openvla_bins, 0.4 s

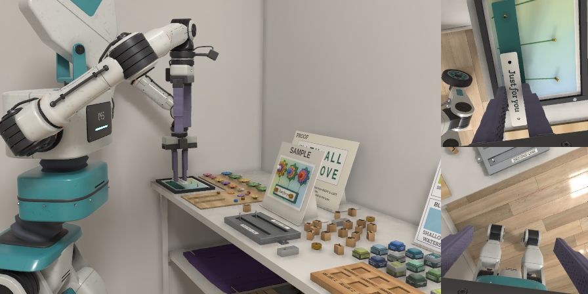R -104 -60 1341, 0 99 15, -8 15 -98, 128. L -157 121 1879, 1 99 14, 90 -6 43, 24. Base. Camera 448, 0 -99 -15

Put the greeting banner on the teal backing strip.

128 128 128 128 128 128 255 109 129 171 128 128 128 39 128 128 128
